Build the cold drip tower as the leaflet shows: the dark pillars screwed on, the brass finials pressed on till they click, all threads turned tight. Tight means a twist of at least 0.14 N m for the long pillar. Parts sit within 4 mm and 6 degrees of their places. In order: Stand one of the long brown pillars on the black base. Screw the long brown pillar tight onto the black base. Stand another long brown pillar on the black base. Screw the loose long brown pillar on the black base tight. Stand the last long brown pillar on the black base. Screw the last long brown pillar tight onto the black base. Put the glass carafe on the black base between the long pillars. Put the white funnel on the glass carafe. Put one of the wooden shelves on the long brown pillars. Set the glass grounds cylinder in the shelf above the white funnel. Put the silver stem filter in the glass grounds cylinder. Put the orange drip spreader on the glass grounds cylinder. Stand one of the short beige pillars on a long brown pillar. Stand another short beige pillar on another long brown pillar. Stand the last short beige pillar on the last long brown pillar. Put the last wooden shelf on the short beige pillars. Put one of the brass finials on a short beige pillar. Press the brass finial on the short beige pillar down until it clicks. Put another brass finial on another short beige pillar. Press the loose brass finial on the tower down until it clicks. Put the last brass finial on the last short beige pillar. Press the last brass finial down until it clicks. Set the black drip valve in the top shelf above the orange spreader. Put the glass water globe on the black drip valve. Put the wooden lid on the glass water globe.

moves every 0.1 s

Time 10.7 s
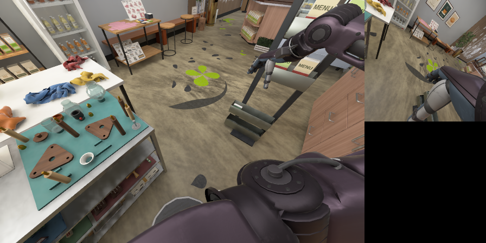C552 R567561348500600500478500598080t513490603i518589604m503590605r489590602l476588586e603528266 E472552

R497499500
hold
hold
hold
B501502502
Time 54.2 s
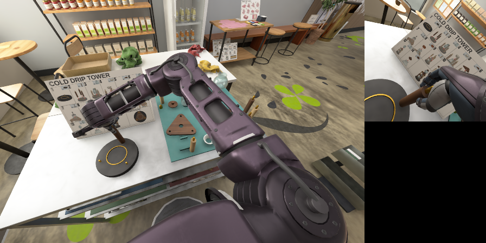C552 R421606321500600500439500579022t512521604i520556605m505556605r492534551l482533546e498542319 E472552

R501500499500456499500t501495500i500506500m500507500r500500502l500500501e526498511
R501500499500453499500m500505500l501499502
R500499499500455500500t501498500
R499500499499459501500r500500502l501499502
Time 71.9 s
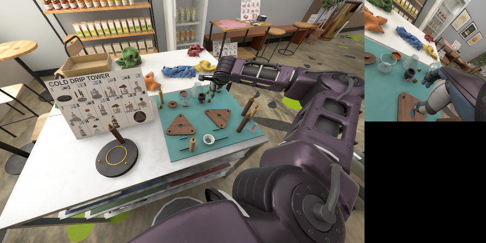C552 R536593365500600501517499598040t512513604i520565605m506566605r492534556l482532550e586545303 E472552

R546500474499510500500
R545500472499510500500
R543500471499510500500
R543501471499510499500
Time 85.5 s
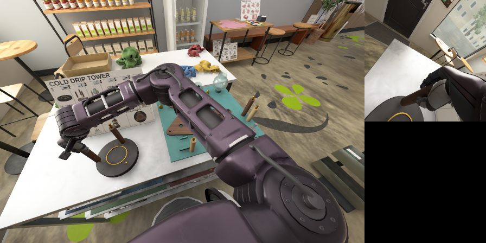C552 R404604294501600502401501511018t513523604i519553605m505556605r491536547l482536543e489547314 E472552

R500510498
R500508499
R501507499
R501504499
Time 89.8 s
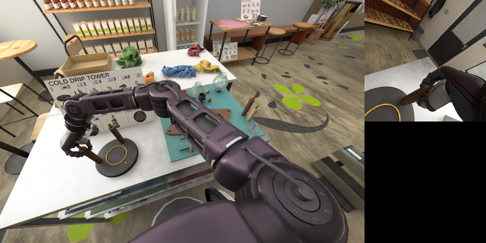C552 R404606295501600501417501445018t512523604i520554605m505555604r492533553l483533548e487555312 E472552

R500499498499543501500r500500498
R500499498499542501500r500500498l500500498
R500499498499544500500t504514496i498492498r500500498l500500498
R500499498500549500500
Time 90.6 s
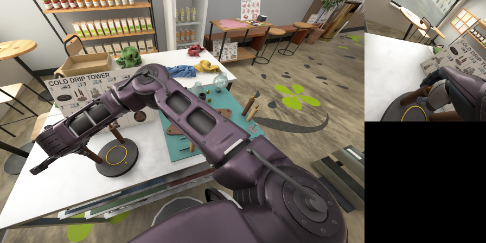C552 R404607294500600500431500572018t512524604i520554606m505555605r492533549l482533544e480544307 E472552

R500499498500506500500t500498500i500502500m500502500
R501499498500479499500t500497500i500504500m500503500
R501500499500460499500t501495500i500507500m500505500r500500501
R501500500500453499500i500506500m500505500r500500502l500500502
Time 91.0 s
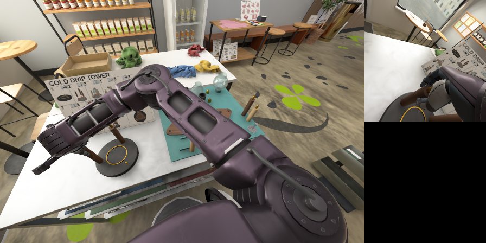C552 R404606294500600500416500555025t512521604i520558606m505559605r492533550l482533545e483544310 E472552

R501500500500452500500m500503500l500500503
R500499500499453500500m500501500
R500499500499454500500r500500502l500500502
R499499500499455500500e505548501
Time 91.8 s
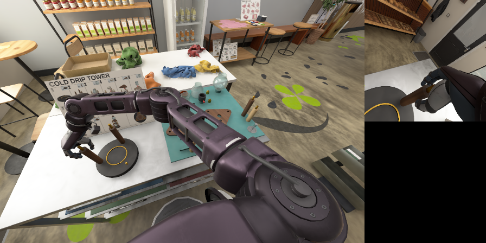C552 R404607295501600500431500428030t512518604i520560606m505561605r492533555l482533549e484561309 E472552

R500499498500467500500i500493499
R500499499500479500500t501500500i500495499m500495500e478493479
R500499498501493500500t500499500i500497500m500495500
R500499499502515500500t500505499i500498500m500499500r500500499
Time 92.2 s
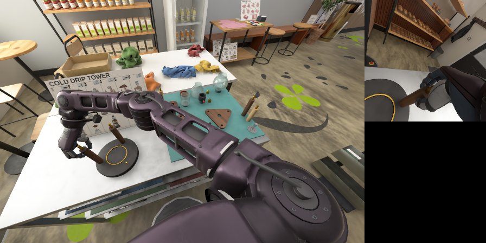C552 R404607294500600500457500410022t513519605i520553605m505555605r492534556l482533550e475558302 E472552

R500500500501534500500t501512498i499496499m500498499r500500498l500500498
R501500500500543500500t501517496i499494498m500497498e533496528
R501499499500544501500t503515496i499493498m500496498r500500497l501500498
R500499498500544501500t503515496i498490497m500493497l501501498
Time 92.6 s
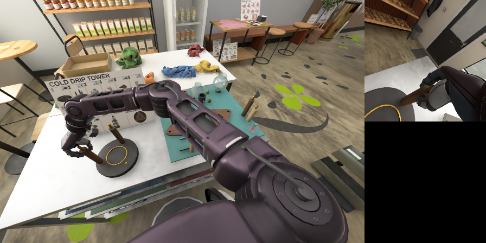C552 R404607295501600501415501447018t511523604i520554605m505555605r492534553l482533548e487555313 E472552

R500499498500543501500r500500498e510478508
R500499498499542501500r500500498l500500498
R500499498499544500500t504514496r500500498l500500498
R500499498500549500500
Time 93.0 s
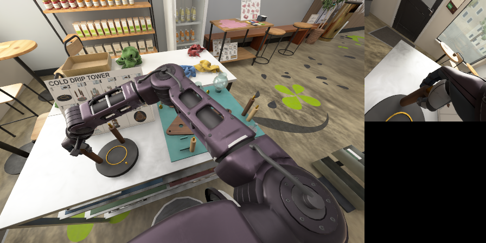C552 R404607294501600500400501509018t511523604i520553605m506554605r492534551l482533546e489546314 E472552

R500499498501554500500t505514496r500500498l500500498
R500499498501555500500
R500498498501545500500
R500498498501524500500r500501498l500501499
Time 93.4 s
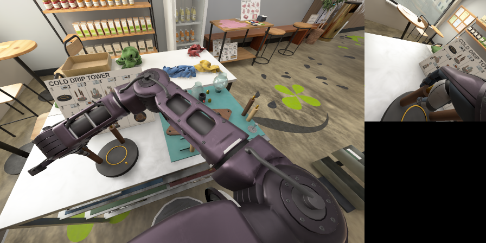C552 R404607295500600500433500574018t511523604i520554605m506554605r492534549l482533544e480546307 E472552

R500499498500507500500
hold
hold
R500498498500502499500t503508498i499494498m500496499
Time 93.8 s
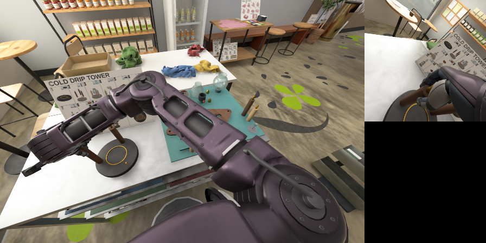C552 R404607294500600500437500578018t511523604i520554605m506554605r492535548l482534543e479547306 E472552

R501499498500499499500t500501500i500499500m500499500
R500499498500481500500t500498500i500502500m500502500
R500499498500462500500t500496500i500504500m500504500
R501499499500454499500t500494500i500508500m500506500r500500502l500500501
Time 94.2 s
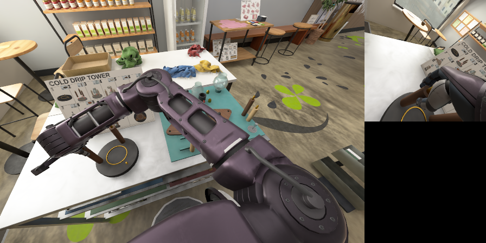C552 R404607294500600500418500557022t511521604i520555606m506557605r492535548l482534543e483547310 E472552

R501500500500452499500t501495500i500506500m500506500r500499503e528532518
R500500500499452500500t501498500m500503500l500499504
R501501501499454500500r500499505
R500500500500455500500m500499500
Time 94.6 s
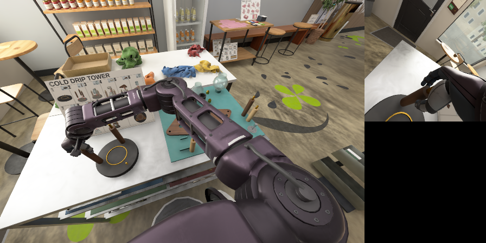C552 R404607294501600500400501490032t512517604i520561606m506562605r492534551l482533547e491556315 E472552

R500500499500456500500
R500500499499454500500r499500502l500499503
R500500499499452500500t501502500i500497500m500498500e473505480
R500500498500457500500t501505500i500494500m500495500e468494476
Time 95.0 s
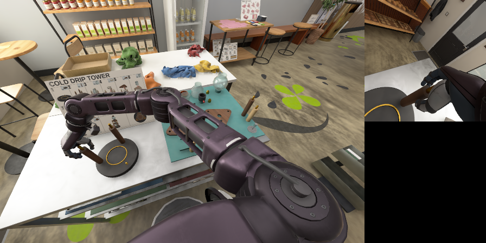C552 R404607294501600500429500429031t512518604i520561606m506561605r492533555l482532549e484561310 E472552

R499499498500464500500e467487472
R500499498500477500500t500504500i500494500m500495500
R499498499501490501500t500499500m500495500
R500499500501509500500t500504499i500498499m500499499l501501500
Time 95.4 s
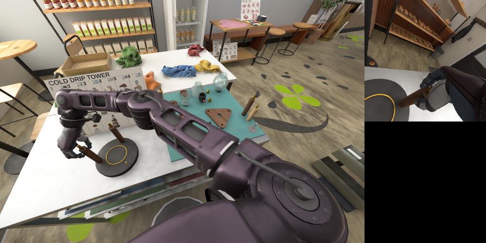C552 R404606294500600500459500409022t513520605i520554606m505555605r491533555l482532550e475557302 E472552

R500500500501530500500t500510498i499497499m500498499r500501498l501501498
R501500500501542500500t501515496i499495498m500497498r500500497e536498531
R501499499500544501500t501514496i499494498
R500499498500545501500t503512497i499493498m499495498r500500498l500500498
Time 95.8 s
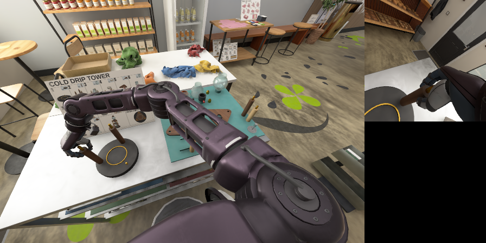C552 R404607295501600501418501443019t512523604i520554605m506555605r491534553l482533548e486556312 E472552

R500499498500543501500t503513497i499491498m499493498r500500498
R501499498500540501500r500500498l500500498e505482504
R501499497499539500500r500500498l501501498e501501501
R500499498500545500500
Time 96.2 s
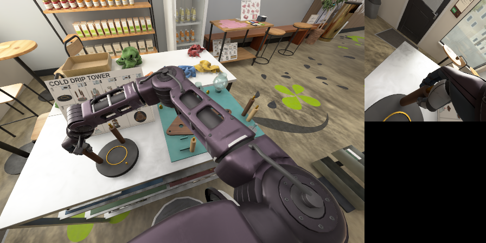C552 R404606294501600500400501501018t511523604i520553606m505554605r491533551l482534546e490548315 E472552

R500499498501552500500t505513496m500493497r500501498l500501498
R500499498501555501500
R500499498501554501500t504510498i498493498m500494498
R500499498501536500500t501504499i499497499m500498499e480515483
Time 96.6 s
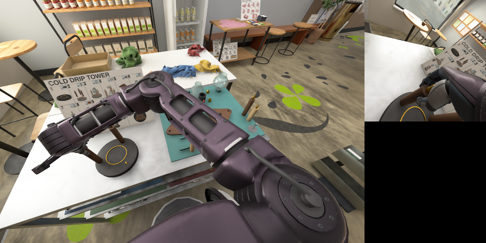C552 R404606295500600500430500571018t512523604i520554606m505554605r492534549l482535544e481549308 E472552

Rt499499500i500501500m500501500r500499501l501500501
R500499498500486499500t500497500i501503500m500503500
R500499498500464499500t500495500i500505500m500505500
R501500499500453500500t501494500i500507500m500506500r500500503l500500501e528508520
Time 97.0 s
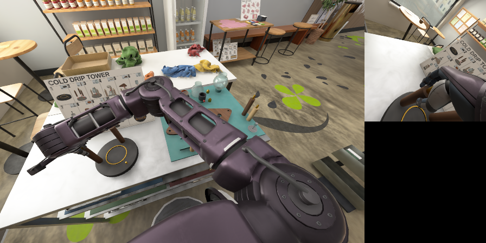C552 R404606294500600500421500561024t511520604i521556606m505558605r492533550l482534545e483552310 E472552

R501500499499451500500t501497500l500500502
R501500500500453500500m501502500r500500503l500500502
R500500500500454500500i500500499r500501503
R500499500500455500500l500500501
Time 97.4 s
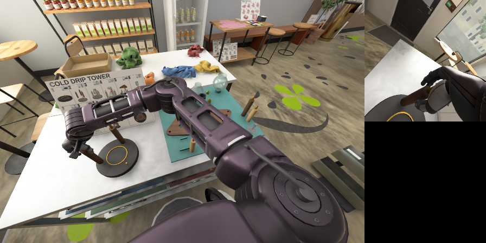C552 R404607294501600501400501494032t512517604i520562606m505562605r492534553l482534547e491556315 E472552

R500500500499455500500r500500502l500500501
R499500500499454500500l500500501
R499500499500452500500e475509481
R500500498500455500500t501505500i500496500m500495500l500498502e469498476
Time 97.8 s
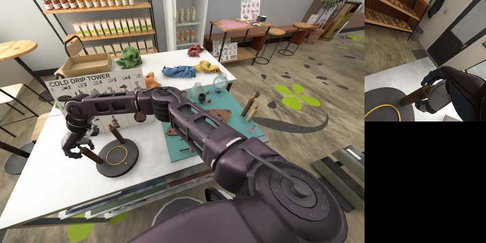C552 R404607295501600500427501432031t512517604i520561605m506562605r492534555l482534548e485561310 E472552

R500499498500462500500e468491473
R500499498500474500500m500495500
R500499499500487501500t500499500i500496500m500495500
R500499500501505500500m500496500
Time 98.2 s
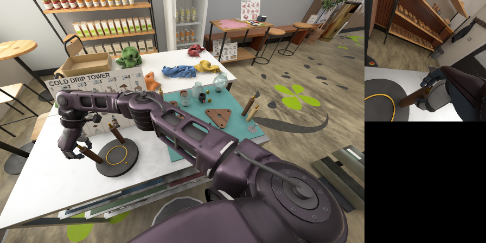C552 R404607294500600499459499409024t513520605i520557605m506556605r492534555l482532550e475558301 E472552

R500500500502526499500i500497501e525496524
R501500500501540500500t500504499i499501500
R502500499500544501500t500509498i499499499m499497498r500500499l501501499
R501499499500545501500t501514497i499496498m499494497r500500497l501500498e524483519
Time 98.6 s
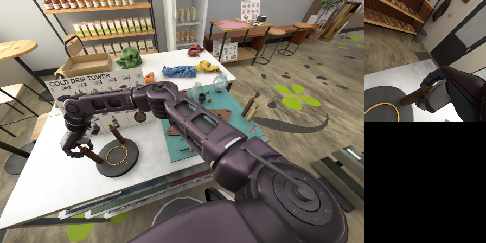C552 R404607295501600501420501440021t513521604i520555605m506555605r492534555l482533550e486555312 E472552

R500499499500544501500t501514497i499495499m499492497
R500499498500541501500i499494499l501500498e506477504
R500499497500539501500m500492497r500500498l501500498e501495501
R500499498500543501500t502512497i499493498r500500498e496508498
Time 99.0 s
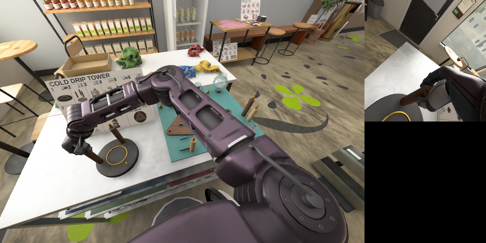C552 R404607295501600501400501497018t512523604i519554605m505554605r492533552l483533547e490548315 E472552

R500499498500551501500m500491497r500500498l500500498
R500499498500555501500
R500499498500556500500r500500498l500500498e472509478
R500499498501539500500
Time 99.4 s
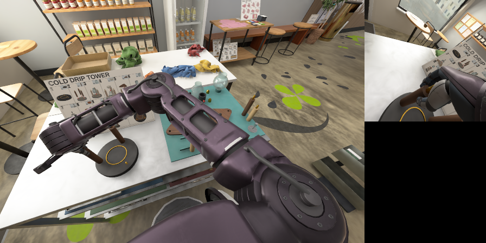C552 R404606295500600499427500569018t512523604i520554605m505554606r492533550l482533545e482551309 E472552

R500499498501517500500
R501499498
Ri499494498r500501499l500501499
Rt503511497i499495499m500492497
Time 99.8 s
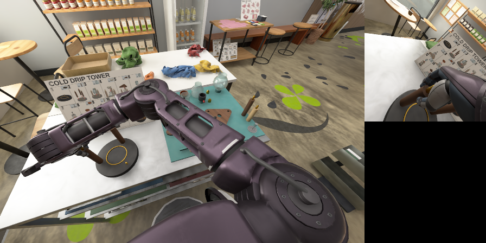C552 R404607294500600500438500579018t512523604i519554605m505554606r492533549l482533544e479552306 E472552

R501499498500501500500t501505499i500498500m500496499
Rt500499500i500501500m500501500r500499501l500499501
R500499498500487499500t500497500i500502500m500502500r500499501
R500499498500467499500t500495500i500504500m500504500e520505516
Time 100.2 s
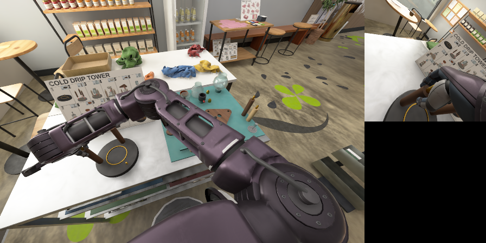C552 R404607294500600500433500574021t512522604i520556605m505556606r492533549l482533544e480552307 E472552

R501500499500456500500t500494500i500505500m500506499r500500502l500500501e528516520
R501500500499452500500t500496500m500506499r500500503l500500501e526518517
R501500500499452500500m500503499l500501503
R500500500500452501500t501500500l500500503
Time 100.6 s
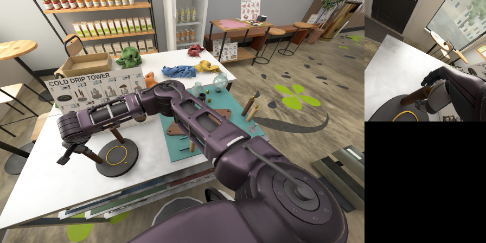C552 R404607294501600500401501515032t512517604i520561605m505563605r492533552l482533546e490557314 E472552

R500499500500453501500m500499500r499501503
R500499500499453500500l501499502
R499500499499453500500r500501503l500500501
R499500499500452500500i500499500m500499500l500500502e475506481
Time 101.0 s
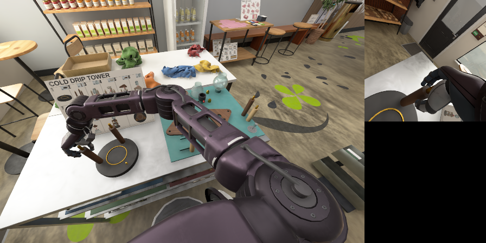C552 R404607295501600500415501447031t513517604i520561605m505562605r492534554l482532549e488561312 E472552

R500500498500456500500t500504500i500495500m500495500r500500501e471494478
R500499498500464501500
R500499499500475501500i500495500m500495500
R500499499500488500500t500503500i500495500m500495500
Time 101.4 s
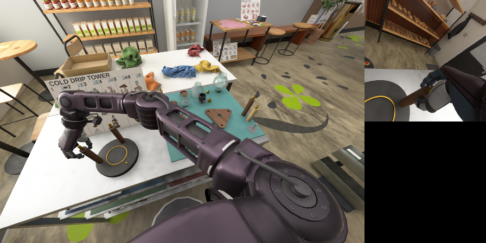C552 R404607294500600499454499411024t513520604i520556605m505557605r492534555l482533550e477560303 E472552

R500500500501509499500t500501500i500499500m500499500
R500500500502532500500t500506499i500498499m500498499r500500499l501500499
R501500499501544500500t500511497i499497498m500497498r500500497l501500498e535493531
R501499499500546501500t501514497i499494498m500495498
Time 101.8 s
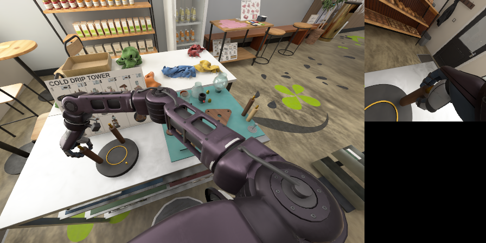C552 R404607295501600501425501433020t512522604i520555605m505555605r492534555l482533549e485559310 E472552

R500499498500545501500t502512497l501500498
R500499498500543501500t503512497i499492498m500494498r500500498l501500498
R500499497499542501500t503513497i499492498m500493498r500500498
R500499498499543501500r500500498l500500498
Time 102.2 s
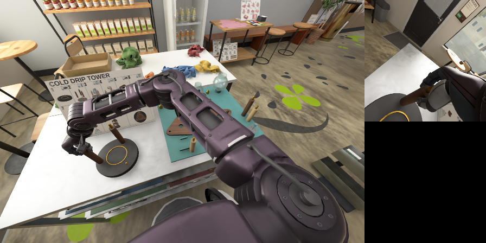C552 R404607295501600500400501492018t511523604i520554605m505554605r492534552l483533547e490550315 E472552

R500499498500548500500t504513497r500500498l500500498
R500499498501553500500
R500499498501555500500i499492498r500500498l500500498
R500499498501544501500t502507499i499495499m500496499r500500499l500500499
